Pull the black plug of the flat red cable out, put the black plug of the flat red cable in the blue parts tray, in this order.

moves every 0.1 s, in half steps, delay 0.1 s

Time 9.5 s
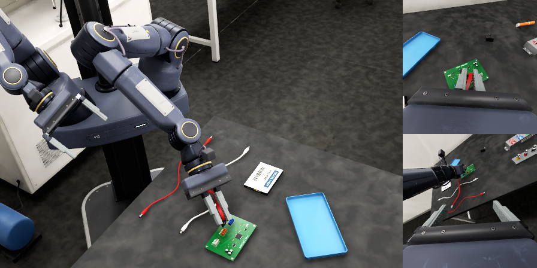C540 R415687479573561468437540433110e334596540 L495723436536561430411500454014e422639512

hold
L518484506500496500500
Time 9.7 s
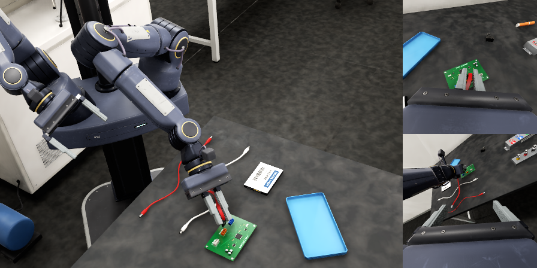C540 R414687479573561468437540433110e334596540 L495723436536561430411500454014e422639512

L538468511500492500500
L568464519500488500500
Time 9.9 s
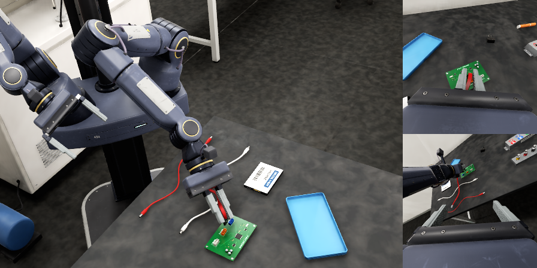C540 R414687479573561468437540433110e334596540 L497721437538561430412500453014e423638512

L594468525498482499500
L612482531498478499500
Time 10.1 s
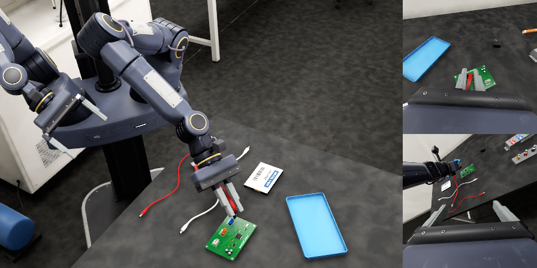C540 R414687479573561468437540433110e334596540 L505717439541561432414500448014e428634512

L616496531498476499500
L615502530498476499500
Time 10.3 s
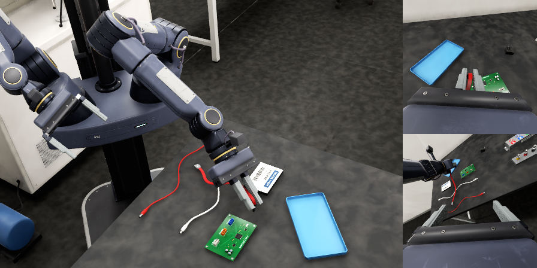C540 R415687479573561468437540433110e334596540 L517716442547560436419500441014e434632511

L615506530498476499500
L607522530498480499500
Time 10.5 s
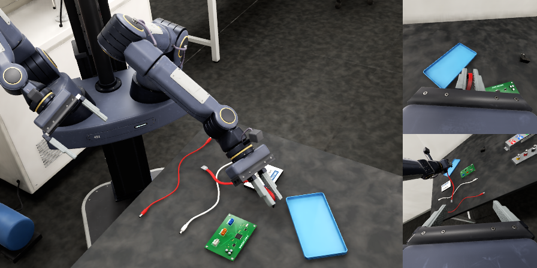C540 R415687479573561468437540433110e334596540 L529717445553560440425500434014e441633508

L596540526498484499500
L568552519
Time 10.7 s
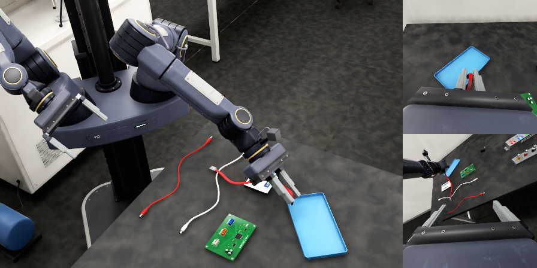C540 R415687479573561468437540433110e334596540 L540720448557560443429500429014e448636506

L537550512
L515540506
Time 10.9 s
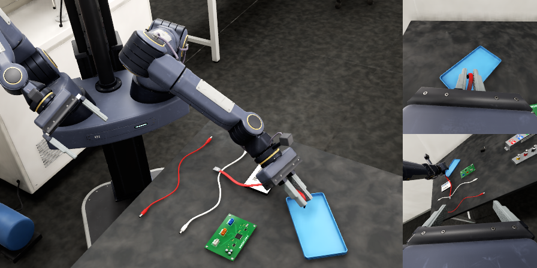C540 R415687479573561468437540433110e334596540 L547726449558560444431500428014e453642502

L505526503e492540486
L501514503e491526492
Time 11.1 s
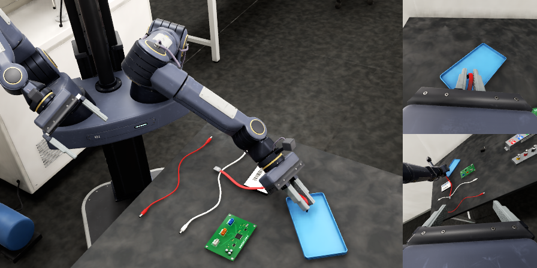C540 R415687479573561468437539433110e334596540 L548729450558559444431500428014e453647500

Le497508498
hold
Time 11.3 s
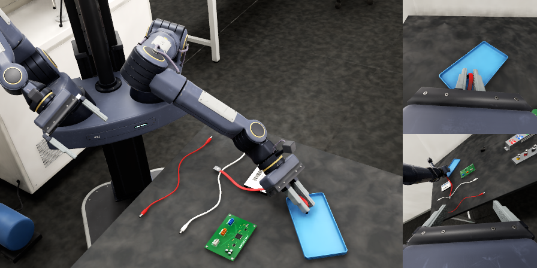C540 R415687479573561468437540433110e334596540 L548731450558559444431500428014e452650499

hold
hold
hold
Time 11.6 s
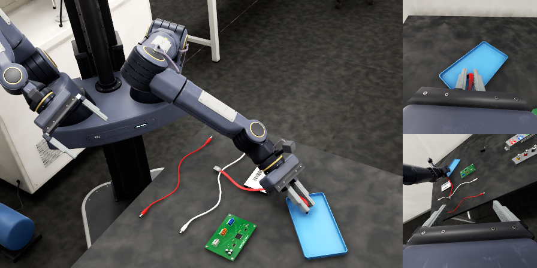C540 R415687479573561468437540433110e334597540 L548731450558559444431500428014e452650499

hold
L498500499
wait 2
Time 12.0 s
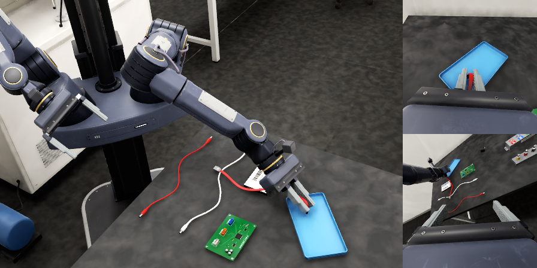C540 R415687479573561468437540433110e334597540 L548731449558559444431500428014e452650499

L499498502
hold
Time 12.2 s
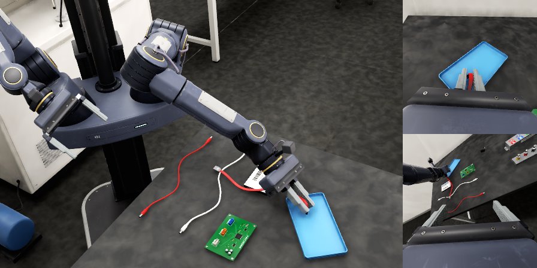C540 R415687479573561468437540433110e334597540 L548731449558559444431500428014e452651499

L499498502500500500526
hold
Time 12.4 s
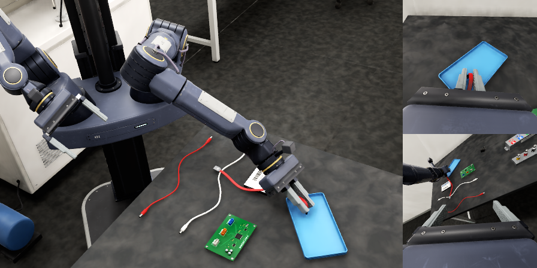C540 R415687479573561468437540433110e334597540 L548731449558559444431500428014e452650499

hold
hold
hold
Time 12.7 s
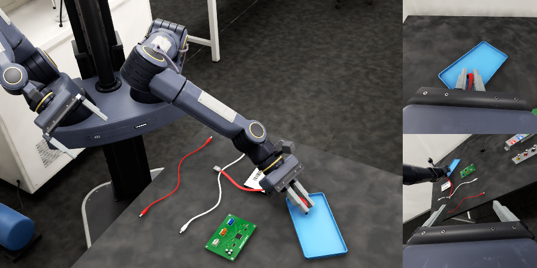C540 R415687479573561468437540433110e334597540 L548731449558559444431500428014e452650499

hold
hold
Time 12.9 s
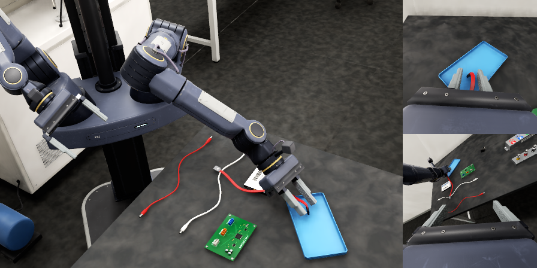C540 R415687479573561468437540433110e334597540 L548731449558559444431500428040e452650499

hold
L498490503498500499500
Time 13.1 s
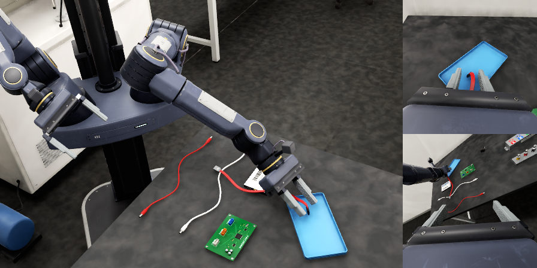C540 R415687479573561468437540433110e334597540 L548731449558559444431500428040e452650499

L495474509
L490450513498500496500
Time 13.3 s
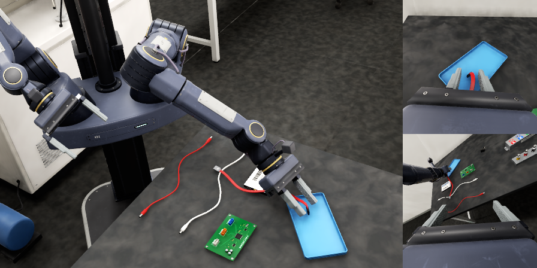C540 R415687479573561468437540433110e334597540 L548730449558559444431500428040e452650499

L485428517496500495500
L481414517496500495500
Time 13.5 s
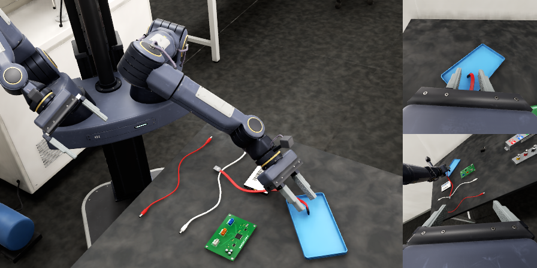C540 R415687479573561468437540433110e334597540 L547726451559558444431500428040e450647500

L482412519496500495500
L484426516496500495500
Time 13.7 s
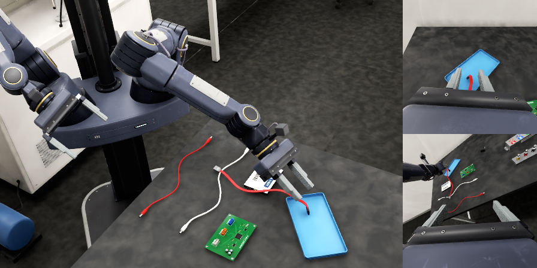C540 R415687479573561468437540433110e334597540 L545717452560556443431500428040e447640504

L490448513
L493470508
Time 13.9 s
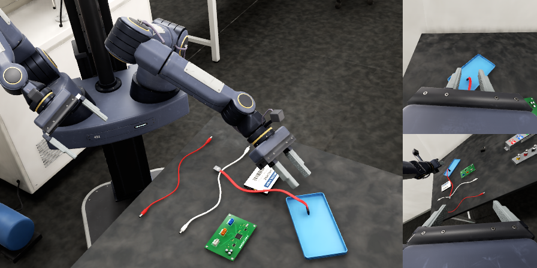C540 R415687479573561468437540433110e334597540 L543708454561554442431500428040e444634507

L498486503
L499496502
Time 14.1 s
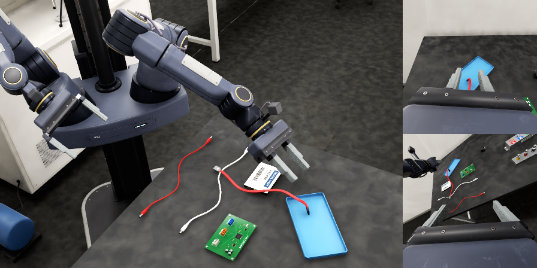C540 R415687479573561468437540433110e334597540 L542705455561554442431500428040e444631509

hold
hold
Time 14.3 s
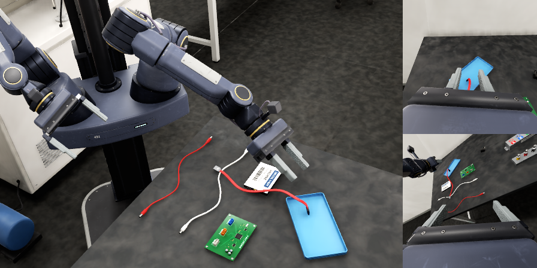C540 R415687479573561468437540433110e334597540 L542704455561554442431500428040e444630510

hold
hold
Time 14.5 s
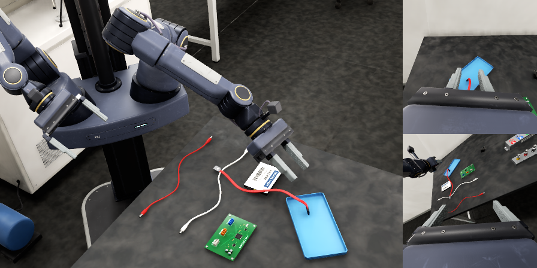C540 R415687479573561468437540433110e334597540 L542705455561554442431500428040e444630510

hold
hold
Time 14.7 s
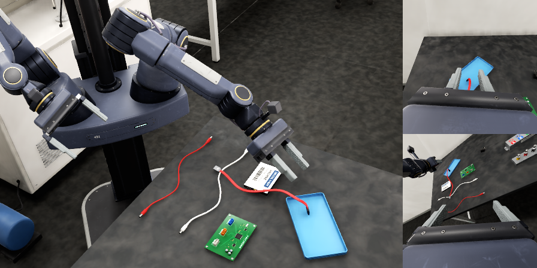C540 R415687479573561468437540433110e334597540 L542705455561554442431500428040e444630510

hold
hold
